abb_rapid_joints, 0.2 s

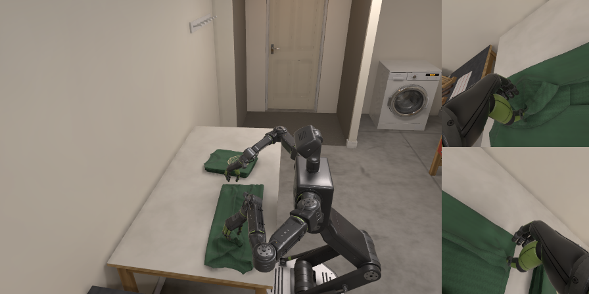R joints 98 66 -101 123 -124 67 -114, 473 -254 73, 2 0 -100, 100 -1 2, 35, tips 14 22 125, 21 72 125, 4 72 125, -13 72 121, -28 74 109. L joints 79 57 -77 139 52 -102 94, 395 212 78, -1 0 -100, -94 -33 1, 34, tips 15 -22 124, 21 -72 125, 4 -72 125, -13 -72 122, -28 -74 109. Torso joints 314. Base. Camera 181 1294 1201, 20 -85 -49, -98 -19 -6
T_ROB_R: MoveAbsJ [98.4,66.0,-101.0,123.2,-123.8,66.6,-113.8], vmax, fine, tool0;
T_ROB_R: g_MoveTo 34.9;
T_ROB_R: Set_thumb [14.5,22.0,124.6];
T_ROB_R: Set_index [20.9,72.0,125.5];
T_ROB_R: Set_middle [3.7,71.7,125.4];
T_ROB_R: Set_ring [-12.5,72.0,121.5];
T_ROB_R: Set_little [-27.7,73.9,109.5];
T_ROB_L: MoveAbsJ [78.9,57.3,-76.9,138.6,52.1,-101.6,93.6], vmax, fine, tool0;
T_ROB_L: g_MoveTo 34.5;
T_ROB_L: Set_thumb [15.1,-22.2,124.4];
T_ROB_L: Set_index [20.9,-71.6,125.2];
T_ROB_L: Set_middle [3.9,-71.6,125.2];
T_ROB_L: Set_ring [-12.5,-72.1,121.5];
T_ROB_L: Set_little [-27.7,-74.2,109.4];
Set_torso [313.8];
Set_base [0.0,0.0,0.0];

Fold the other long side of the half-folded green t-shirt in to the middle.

T_ROB_R: MoveAbsJ [99.6,62.8,-100.1,119.8,-118.9,68.5,-115.8], vmax, fine, tool0;
T_ROB_R: g_MoveTo 34.8;
T_ROB_R: Set_thumb [14.6,21.8,124.7];
T_ROB_R: Set_index [20.9,72.1,125.5];
T_ROB_R: Set_middle [3.7,71.8,125.4];
T_ROB_R: Set_ring [-12.5,71.2,121.4];
T_ROB_R: Set_little [-27.7,73.3,109.5];
T_ROB_L: MoveAbsJ [80.4,55.1,-75.6,134.1,55.2,-101.4,90.5], vmax, fine, tool0;
T_ROB_L: g_MoveTo 34.7;
T_ROB_L: Set_thumb [15.3,-22.3,124.6];
T_ROB_L: Set_index [20.8,-71.6,125.2];
T_ROB_L: Set_middle [3.9,-71.7,125.2];
T_ROB_L: Set_ring [-12.5,-72.0,121.5];
T_ROB_L: Set_little [-27.7,-74.4,109.4];
Set_base [-0.1,0.0,0.0];
